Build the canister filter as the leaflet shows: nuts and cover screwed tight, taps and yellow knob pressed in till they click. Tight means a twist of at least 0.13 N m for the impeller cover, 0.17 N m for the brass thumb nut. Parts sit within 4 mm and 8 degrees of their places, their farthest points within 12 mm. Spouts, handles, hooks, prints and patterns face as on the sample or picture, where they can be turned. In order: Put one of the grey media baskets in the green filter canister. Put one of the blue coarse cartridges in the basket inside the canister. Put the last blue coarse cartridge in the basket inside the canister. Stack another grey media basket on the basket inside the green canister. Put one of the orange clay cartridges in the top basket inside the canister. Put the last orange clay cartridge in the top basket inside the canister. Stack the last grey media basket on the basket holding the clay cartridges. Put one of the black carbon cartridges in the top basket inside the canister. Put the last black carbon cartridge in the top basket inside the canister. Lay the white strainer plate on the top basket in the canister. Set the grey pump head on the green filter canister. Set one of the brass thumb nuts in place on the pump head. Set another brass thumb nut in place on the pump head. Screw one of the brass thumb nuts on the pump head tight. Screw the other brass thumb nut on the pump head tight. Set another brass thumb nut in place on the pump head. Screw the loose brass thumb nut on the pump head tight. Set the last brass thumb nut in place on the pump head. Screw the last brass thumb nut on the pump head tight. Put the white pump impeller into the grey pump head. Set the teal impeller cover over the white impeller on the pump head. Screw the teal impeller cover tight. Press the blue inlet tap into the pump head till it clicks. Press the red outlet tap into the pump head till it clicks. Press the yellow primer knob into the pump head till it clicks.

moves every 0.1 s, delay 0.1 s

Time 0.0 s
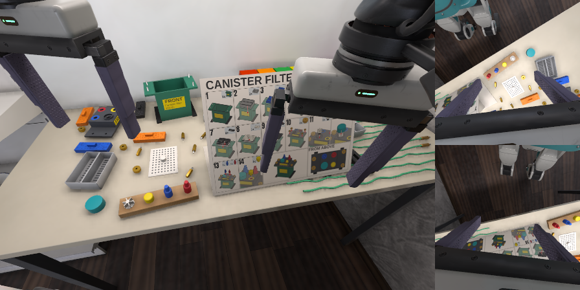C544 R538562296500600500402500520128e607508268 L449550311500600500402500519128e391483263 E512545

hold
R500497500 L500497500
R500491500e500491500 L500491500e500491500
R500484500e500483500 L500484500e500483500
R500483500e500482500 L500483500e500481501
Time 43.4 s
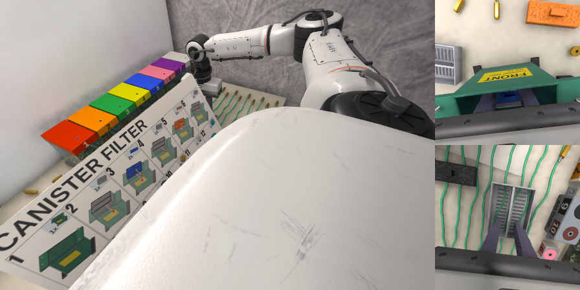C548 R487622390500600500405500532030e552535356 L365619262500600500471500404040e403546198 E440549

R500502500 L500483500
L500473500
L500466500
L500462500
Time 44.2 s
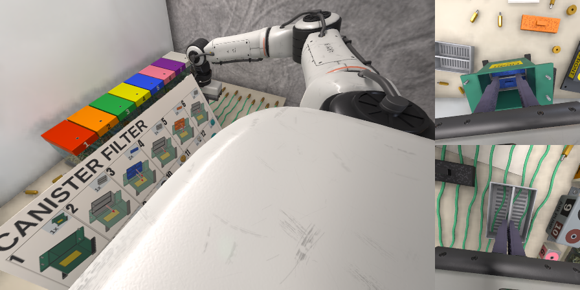C548 R487623390500600500405500532004e551535356 L364592262500600500471500404040e402534197 E440549

L500485500
L500493500
hold
hold
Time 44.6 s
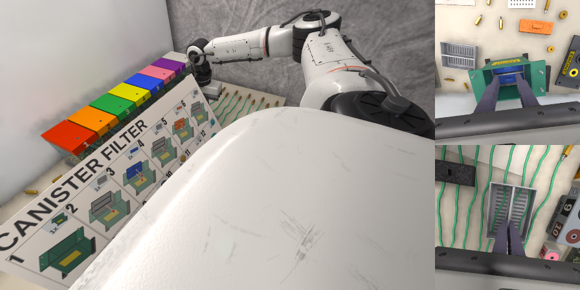C548 R487623390500600500405500532004e551535356 L365588262500600500471500404040e402531198 E440549

R500492501500502500500 L500495500
R499484501500504500500 L500489500
R499478503500510500500 L500488500
R499476505500515500500 L500491500
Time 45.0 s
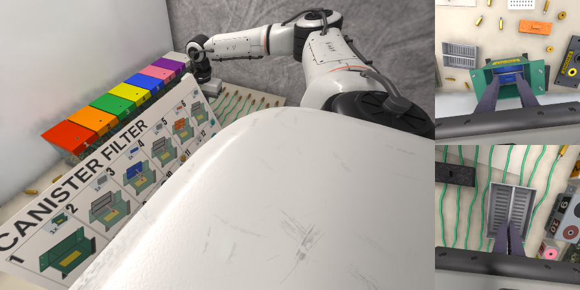C548 R487618390500600500407500537004e552534356 L365585262500600500471500404040e402529198 E440549

R499476507500517500500 L500495500
R498476509500518500500
R498477509500518500500
R497477509500518500500
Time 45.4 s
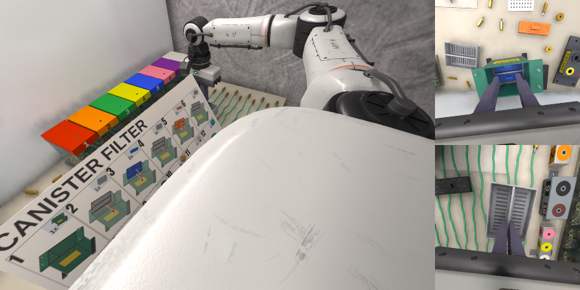C548 R486608393500600500420500560004e551532356 L365583262500600500471500404040e402528198 E440549

R498477510500518500500
R498477510500518500500
R498477510500518500500
R497477510500517500500
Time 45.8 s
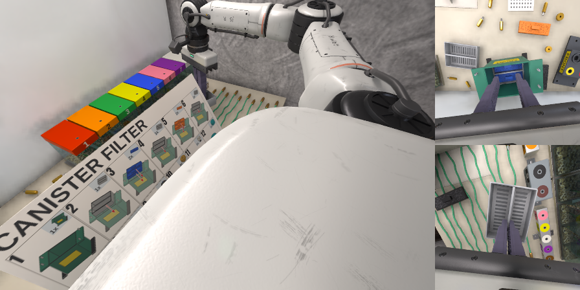C548 R485597398500600500440500580004e548530357 L365583262500600500471500404040e403529198 E440549

R497477510500517500500
R498477509500518500500
R498477509501518500500
R498478509501517500500
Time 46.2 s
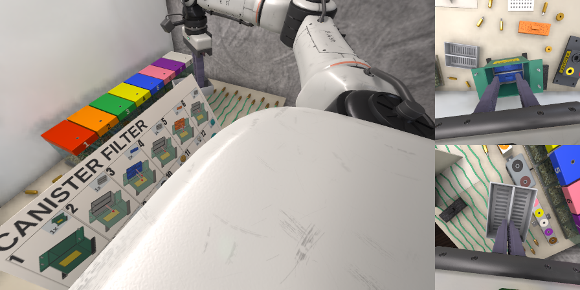C548 R484586402500600500467500594004e543527357 L365583262500600500471500404040e403529198 E440549

R498480508500515500500
R499484506500512500500
R499491503500506500500
R500497501500502500500
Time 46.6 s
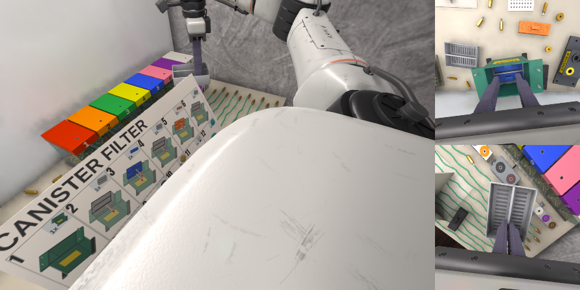C548 R483579405500600500484500599004e540525357 L365583262500600500471500404040e403528198 E440549

R500500500
hold
hold
B496500507
B489500518
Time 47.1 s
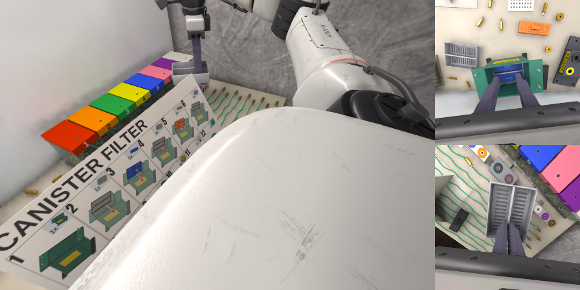C548 R484579405500600500484500599004e539525357 L365583262500600500471500404040e403528197 E440549

B481500531
R499498498 L500499498 B474499542
L500499498 B468498553
B464498562
